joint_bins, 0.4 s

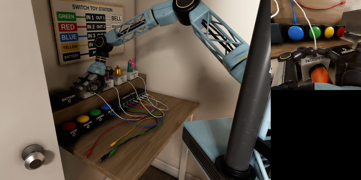R joints -14 50 44 80 -13 59 -82, 590 570 167, -25 26 -93, -65 67 36, 6, tips 0 -17 159, 30 127 155, 0 12 161, -30 126 155. Torso joints 438. Base. Camera -346 504 528, 92 -17 -35, -18 -98 0

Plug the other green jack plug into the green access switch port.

128 128 128 128 128 128 128 31 128 125 127 128 127 129 128 133 127 128 127 129 128 128 128 128
